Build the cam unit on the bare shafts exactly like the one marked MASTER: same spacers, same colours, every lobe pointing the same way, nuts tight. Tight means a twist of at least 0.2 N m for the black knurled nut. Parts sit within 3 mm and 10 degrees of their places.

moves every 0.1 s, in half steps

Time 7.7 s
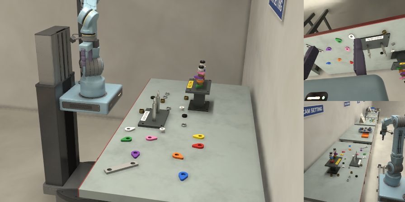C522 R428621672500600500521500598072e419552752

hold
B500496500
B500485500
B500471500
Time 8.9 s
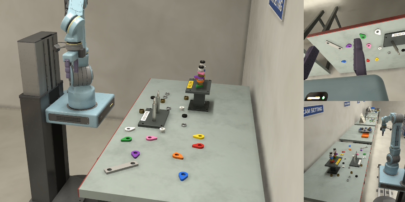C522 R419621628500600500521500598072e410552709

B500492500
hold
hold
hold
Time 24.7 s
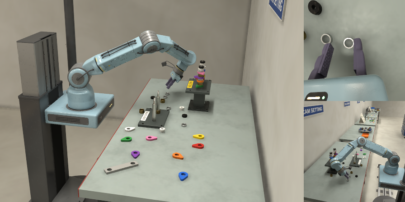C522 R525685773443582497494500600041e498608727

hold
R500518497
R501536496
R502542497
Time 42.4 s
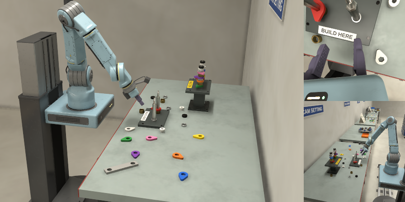C522 R490671662557582512521500402050e410566669

R472506400500486500500
R475510399500486500500
R475512399500486500500
R478518402499486502500
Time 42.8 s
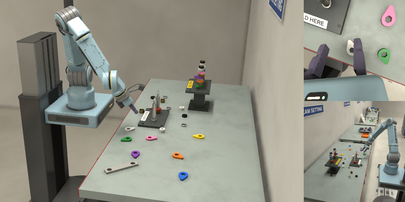C522 R484673640555581518531500405050e409571661

R480526403499486502500e494548441
R482532410500488500500
R482540420500490500500
R492540444500492500500
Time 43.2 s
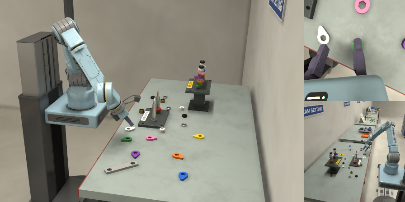C522 R480680620553582524540500409050e408582649

R497536470500494500500
R498524489
hold
hold
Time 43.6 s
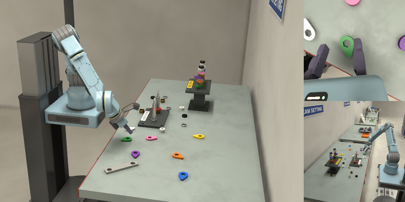C522 R479685616552582525543500410050e409587644

hold
R500500500
R500502500
R499518502
R498534503500498500500
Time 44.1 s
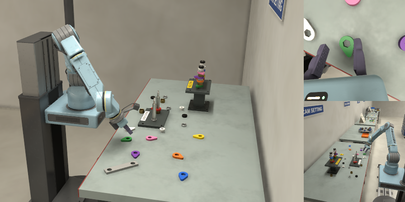C522 R479687616552582525543500410050e409588643

R498540503
R500538503
R499530502
R499520502
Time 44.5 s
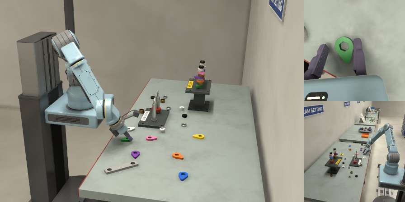C522 R479695617552582526544500410050e409593640

R498510503
R498506503500500500477
hold
R499500502
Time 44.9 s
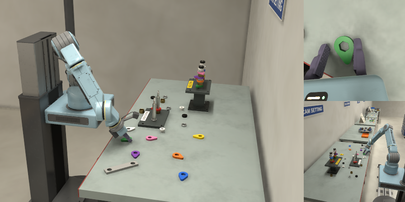C522 R478696618552582525544500410043e409593639

hold
hold
R500500500
hold
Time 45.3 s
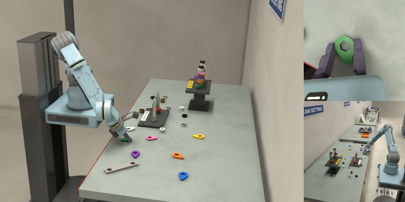C522 R478696618552582525544500410034e409593639

R500500500500500500490
hold
hold
R500472500
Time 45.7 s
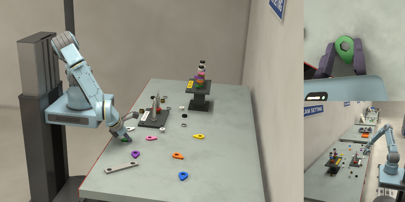C522 R478696618552582526544500410034e409593639

R502442504
R513422519500494500500e500450540
R526420536500486500500e508450543
R535420553500482500500e516450549
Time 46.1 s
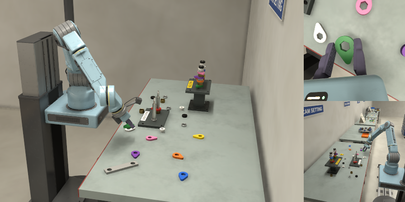C522 R482679623550582528549500413034e410583647

R543426566500482500500e522454548
R548432573500480500500e524458548
R550440577500480500500e527464545
R554446579500480500500e529470541
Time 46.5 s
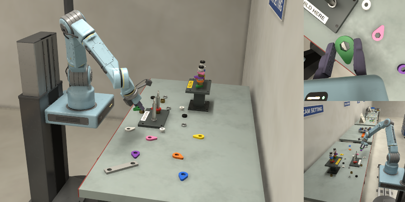C522 R493664639545582535562500421034e415574658

R554452582500480500500
R556458583500480500500
R554468582500482500500
R549486576501486498500
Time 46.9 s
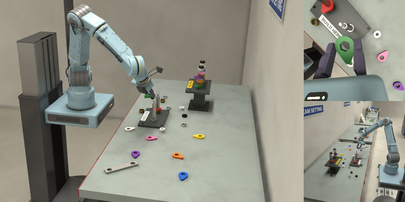C522 R505656657540582541572500431034e422569666

R539504561501488498500
R524516535500492500500
R511520516500496500500e511512486
R502512504500498500500
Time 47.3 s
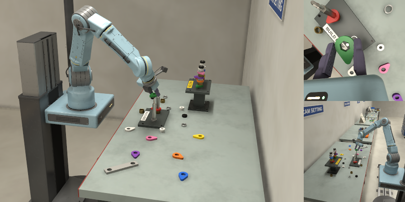C522 R509659664538582543575500434034e427570666

R500504500
hold
hold
R498516499
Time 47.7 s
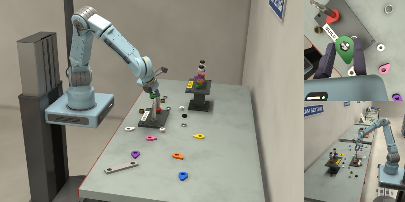C522 R509660664538582543576500435034e427570665

R500530500
R501540498
R500540500
R500528500
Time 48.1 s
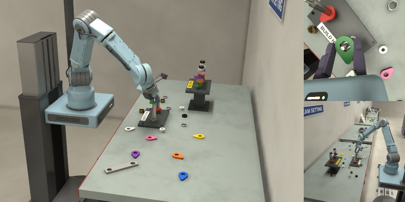C522 R509668664538582543576500435034e429574661

R500514500
R500510500
R500510500
R500508500
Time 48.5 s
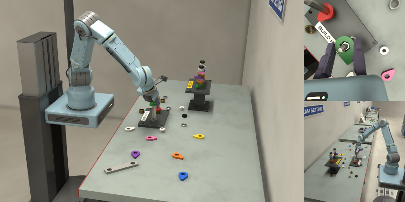C522 R509670664538582543576500435034e430575660

R500508500
R500510500
R500510500
R500514500
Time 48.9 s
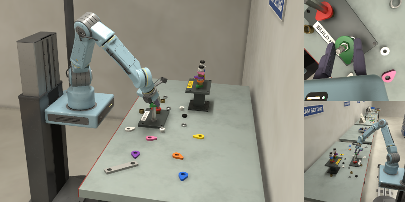C522 R509672664538582543576500435034e431576659

R500518500
R500526500
R500534500
R500550500
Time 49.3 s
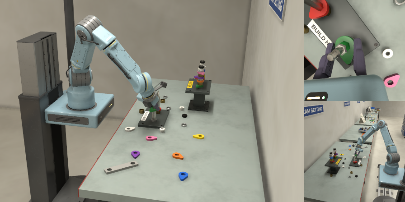C522 R509679664538582543576500435034e432579656

R500562500e513542462
R500552500e511536468
R500534500
R500518500500500500500
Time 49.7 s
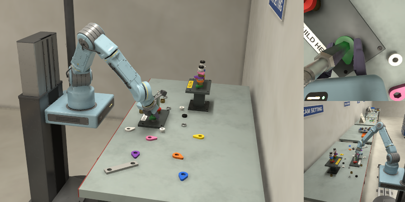C522 R509689664538582543576500435034e435586650

R500510500
R500506500
hold
hold
hold
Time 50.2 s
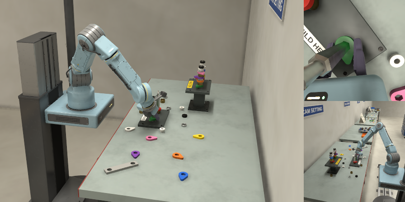C522 R509690664538582543576500435034e435587649

R500502500500500500511
hold
hold
hold
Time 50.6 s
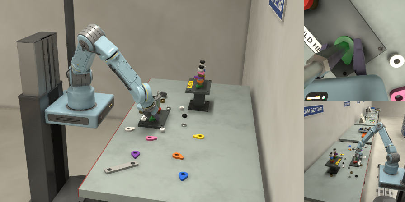C522 R509690664538582543576500435045e435587649

R498488496
R497470490
R487452478
R471444459
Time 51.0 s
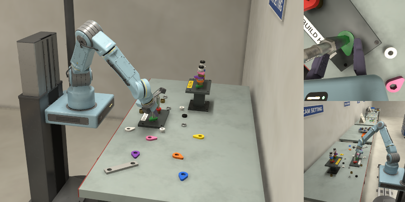C522 R507683661538582543576500435045e433584651

R478448442500504500496
R510462433500514500500
R545478429500522500500
R569486429500526500500e536524489
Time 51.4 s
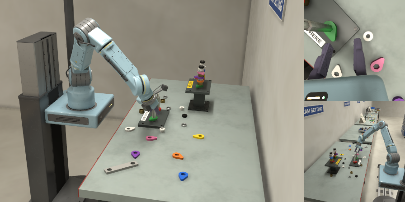C522 R511675646542582539567500426041e430582653

R588492448500528500500
R601500480500532500500
R603506516498532499500
R590514546498530499500
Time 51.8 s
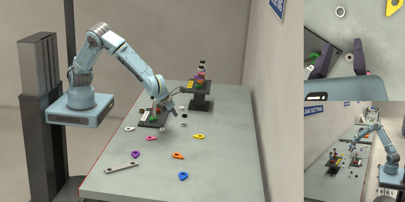C522 R532676644550582528549500413041e444586654

R577524561500530500500
R561534562500526500500
R542538551498520499500
R520536530498514499500
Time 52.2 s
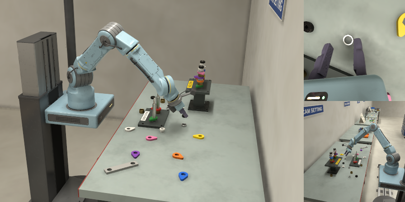C522 R544683655554582519533500406041e456587662

R506522512
R500510503
hold
hold
hold
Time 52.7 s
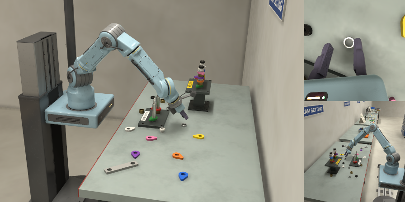C522 R544685656554582518532500405041e457588661

R499518502
R500536503502500501500
R502544501
R500536500
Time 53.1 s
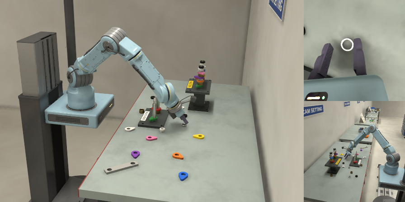C522 R544692656554582519532501405041e459592659

R498528503
R498520503
R499512502
R499506502500502500477
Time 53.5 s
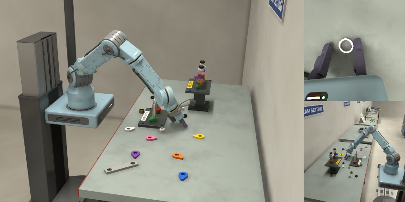C522 R544696657554582518532500405041e460595657

hold
R499500504
hold
hold
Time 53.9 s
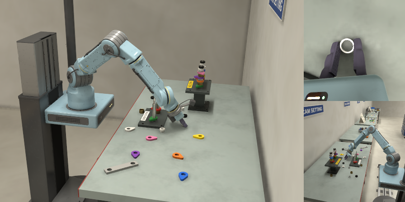C522 R544696657554582518531500405026e460595657

hold
R500476500
R497448500500500500490e483466517
R488428509
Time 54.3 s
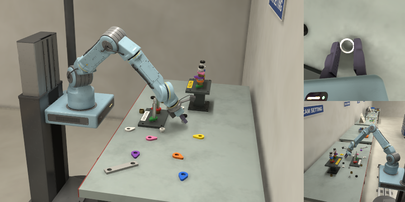C522 R543689658554582518531500405025e458591659

R479420519
R468420533
R456424542
R450430548
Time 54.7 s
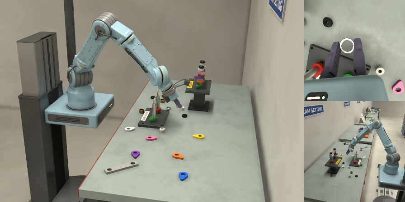C522 R535671665554582518531500405025e449577668

R446436552
R444442556
R440446558
R438456561
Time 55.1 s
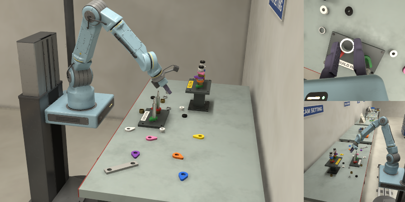C522 R523659677554582518531500405025e436564681

R439468559
R449486549e453476533
R461506536
R479518519
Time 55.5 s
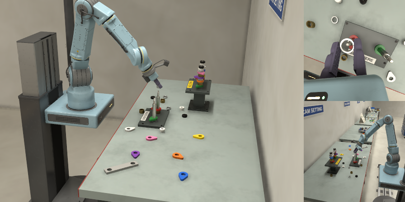C522 R513657687554582518531500405025e426559688

R490520510
R498512503
R500504500
hold
hold
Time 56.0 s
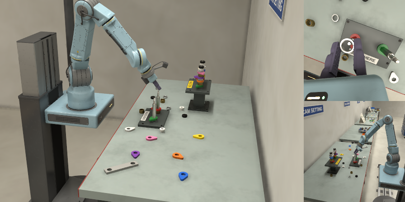C522 R512659688554582518531501405025e427560687

R502516501498500499500
R502532501
R503542500
R500544500
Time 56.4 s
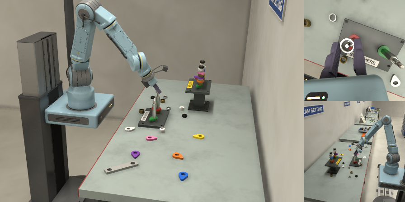C522 R513665688555582518531500405025e429563680

R500536500
R498526499
R500522500
R500522500
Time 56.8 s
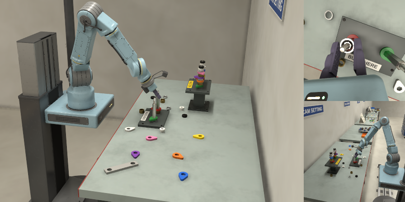C522 R512672688555582518531500405025e432567673

R500528500
R500538500
R500546500
R500548500
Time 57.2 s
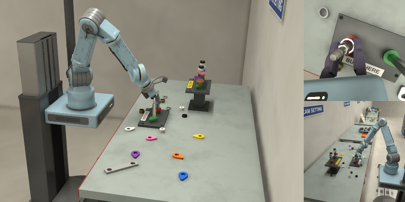C522 R512679688555582518531500405025e435574664

R500536500
R500520500
R500510500
R501506498
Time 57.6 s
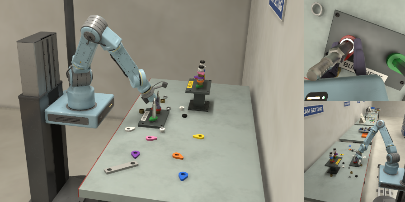C522 R513685688555582518531500405025e438579658

hold
R500502500
hold
hold
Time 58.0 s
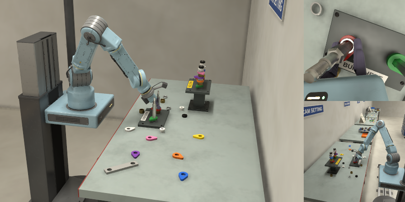C522 R512685688555582518531500405025e438580658

R500502500500500500511
hold
R500500500
hold
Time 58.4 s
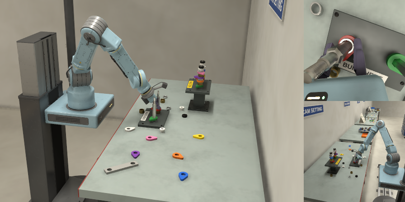C522 R512685688555582518531500405036e437580658

R498490496
R493472492
R478454486
R456444482
